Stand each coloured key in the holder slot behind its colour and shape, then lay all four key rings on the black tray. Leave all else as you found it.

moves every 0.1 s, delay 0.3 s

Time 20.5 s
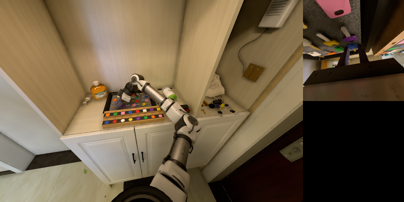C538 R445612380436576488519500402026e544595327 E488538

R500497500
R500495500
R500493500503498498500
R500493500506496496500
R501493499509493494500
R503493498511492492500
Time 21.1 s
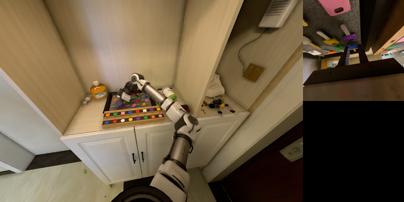C538 R445611380437577488519501402026e544594327 E488538

R505492497512490491500
R506492496513489490500
R508492496514489490500
R509492495515489490500
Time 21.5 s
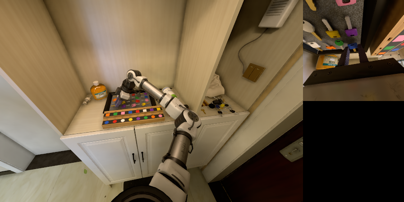C538 R446607380446584493531512406026e543587328 E488538

R509492495514489490500
R509492494514489490500
R510493494514489490500
R511492494514489490500
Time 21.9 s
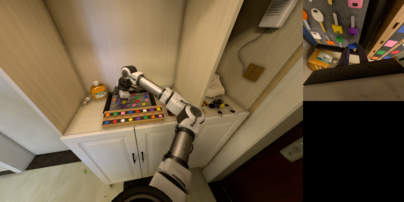C538 R449604378459591504548525416026e545580328 E488538

R511492494514489490500
R510492494514489490500
R510493493514489490500
R511493493514490490500
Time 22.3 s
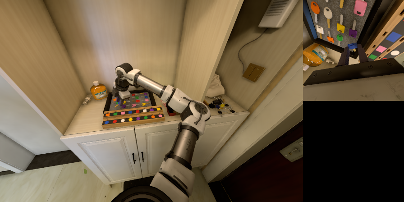C538 R454601375470594517564533431026e548573325 E488538

R511493493514490490500
R511493494514489490500
R511494494514489490500
R511494493514489490500
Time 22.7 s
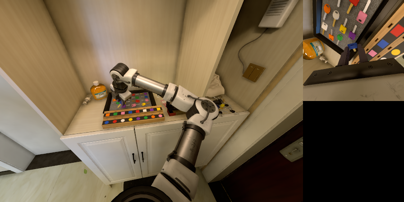C538 R458598373480592532578535448026e551567322 E488538

R511495493514489490500
R511495493514489490500
R511496494514489490500
R510496494514489490500
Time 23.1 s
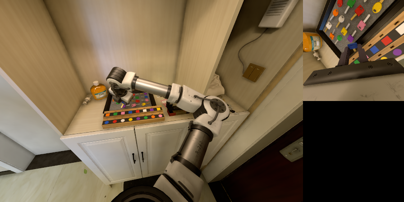C538 R462595370486587548590531469026e556562317 E488538

R509497494514489490500
R509497494514489490500
R508498494514489490500
R508498495514489490500
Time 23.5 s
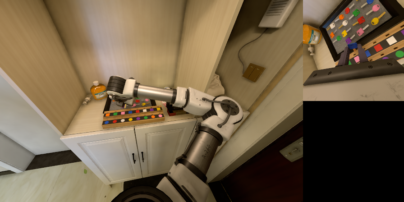C538 R467594368489577563597522489026e561560312 E488538

R507498496514490491500
R505498497513491492500
R503499497510493493500
R502500498506495495500
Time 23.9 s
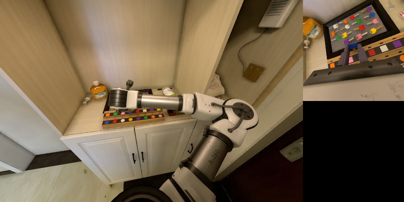C538 R470593366488564576599509508026e566558306 E488538

R501500499503497498500
hold
hold
hold
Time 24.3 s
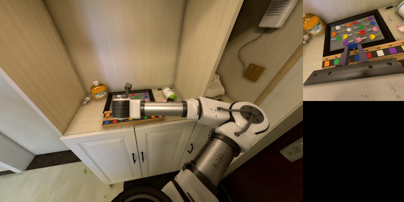C538 R471592365486557581599500516026e568558303 E488538

R500503500
R501506500
R501507500500499500500
R500507500
R500506500
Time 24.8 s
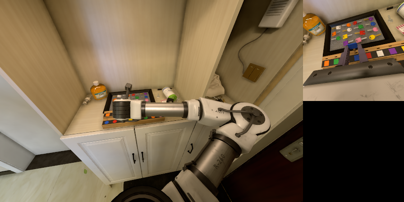C538 R471593365486557581599501516026e569559303 E488538

R500504500
R500504500499500500500
R500505500
R500507500
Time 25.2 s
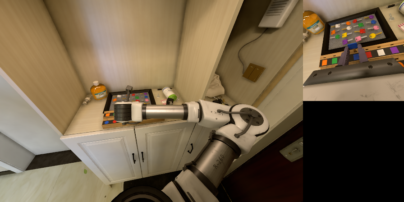C538 R471596365486557581599501517026e569560303 E488538

R500509500
R500509500
R500509500
R500507500
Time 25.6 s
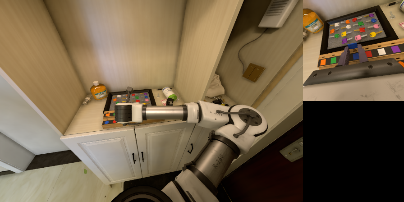C538 R471599365486558580599501517026e569562303 E488538

R500505500
hold
hold
hold
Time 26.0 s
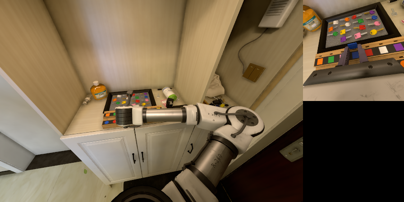C538 R471602365486557581599501517026e569563304 E488538

R500500500500500500510
R500500500500500500508
hold
hold
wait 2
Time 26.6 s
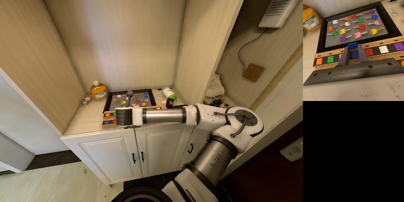C538 R471602365486558581599501517030e569564304 E488538

R500498500499500499500
R500495501497500499500
R500491501493500499500
R500486501488500498500
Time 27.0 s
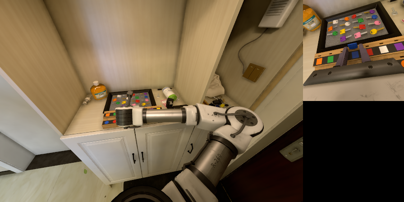C538 R471601365486558580599500517034e569563304 E488538

R500482502484500497500
R500479504482500497500
R499480505483503500500
R499484507485508504500
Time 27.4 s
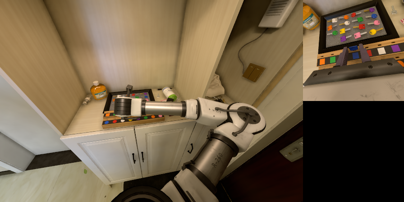C538 R471597365488570571599500517034e567558304 E488538

R499489509487511507500
R501493512487513508500
R501497514488513508500
R501500515488513507500
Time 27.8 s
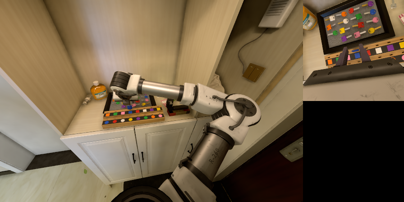C538 R471590368490583554599507507034e562553308 E488538

R501502515488513507500
R502503516488513508500
R502505517488514508500
R502507518488514508500
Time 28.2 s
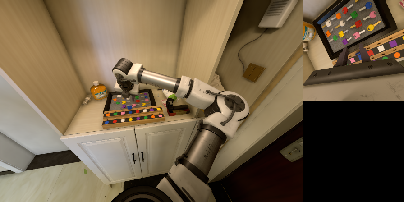C538 R471589374489591541598517487034e558554312 E488538

R502508518488513508500
R501508518488513508500
R502508519488513508500
R502509519488513508500
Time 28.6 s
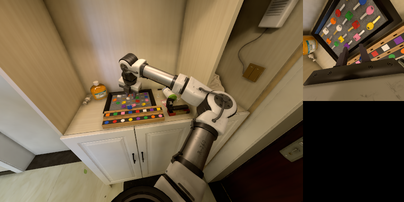C538 R472592382484596525589525462034e554558317 E488538

R502510518488513508500
R502510518488513508500
R502511518488513508500
R502511518488513508500
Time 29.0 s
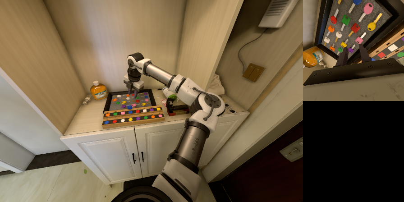C538 R473595388478597513579526444034e550562321 E488538

R502511518488513507500
R502510517488513507500
R501510516488513508500
R502509515488513508500
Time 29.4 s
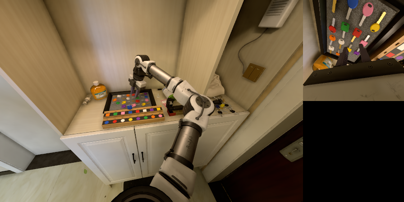C538 R474600396468595501564522427034e545567326 E488538

R502508514488513508500
R501508513488513508500
R501507512488513508500
R501507510489512507500
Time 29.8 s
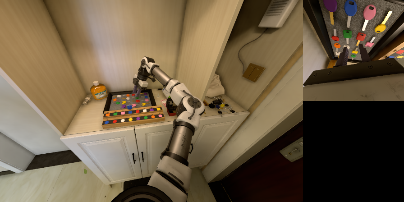C538 R474604402457590491547514413034e540571329 E488538

R501505507491510506500
R500503505493508504500
R500501503496505503500
R500500501498502501500
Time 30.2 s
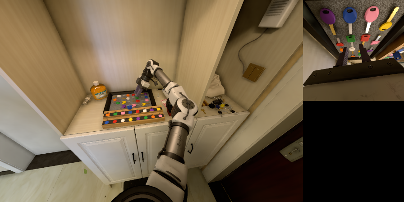C538 R475606406447583485531503405034e537575331 E488538

hold
hold
hold
hold
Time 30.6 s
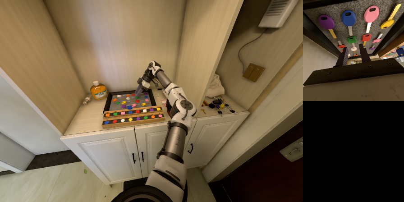C538 R475607407444581484527500404034e536576332 E488538

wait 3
R500505501
R500510501
R500512500
R500511500
R500508500
R500505500
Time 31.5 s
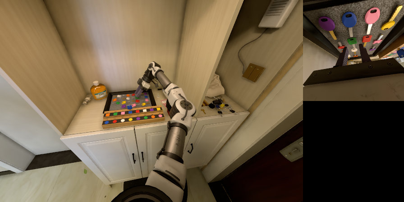C538 R475609407444581484527500404034e536578332 E488538

hold
hold
R500500500500500501466
hold
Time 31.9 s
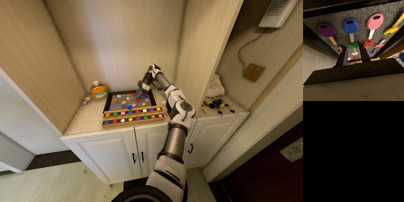C538 R475612407444581484527500404034e537579332 E488538

hold
hold
hold
hold
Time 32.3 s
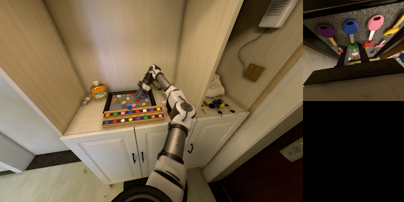C538 R475612407443581484527500404026e537579332 E488538

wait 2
R500497500
R500495500501500499500
R499493499503498498500
R499493499505496496500
R498493497508494495500
R497493494511492493500
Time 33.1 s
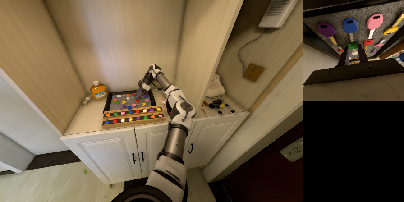C538 R475611407444582485527501404026e537578331 E488538

R496492491513491492500
R495492489514490491500
R493492488514489491500
R493492486514489491500
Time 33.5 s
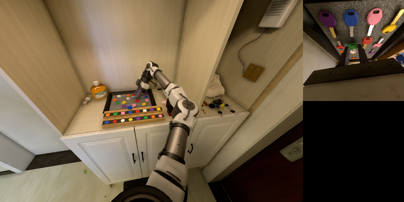C538 R474608405452587491536510407026e540574330 E488538

R492493484514490491500
R491493483515490491500
R490493482514489491500
R490493482514489491500
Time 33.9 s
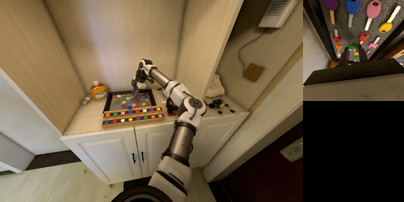C538 R471605400464593503552523417026e545569326 E488538

R490493482514490491500
R490493481514490491500
R490494480514489491500
R490494480514489491500e504487493
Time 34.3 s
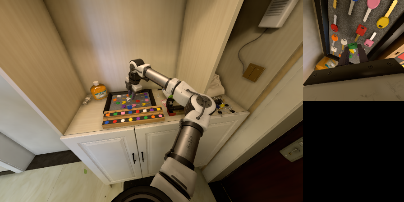C538 R467602393475595519567531432026e549562322 E488538

R489494480514490491500e502487494
R489494480514490491500e501486494
R489494480514490491500
R490494481514489491500
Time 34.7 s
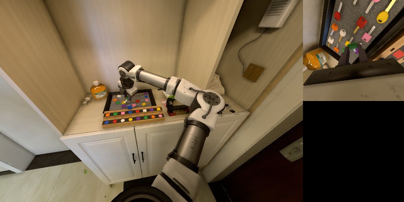C538 R463599385483592535580534450026e551557319 E488538

R490495481515489490500e501498499
R490495481515490491500e499504502
R489496482514490491500e497498501
R490496483514490491500e497499502
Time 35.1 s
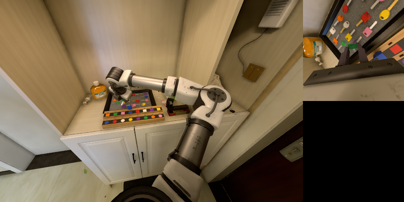C538 R459597377488585551590531469026e551552317 E488538

R491497483514489490500e497505505
R492497484514490491500e497502503
R492498486515490491500e496494500
R493499487515490491500e497499502
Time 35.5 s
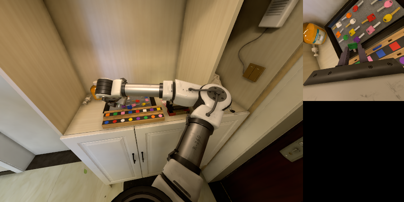C538 R455595369490574567597523489026e550553319 E488538

R494500488513490491500e498508505
R495500491512491492500e499507504
R497500494510493494500
R498500496507495496500
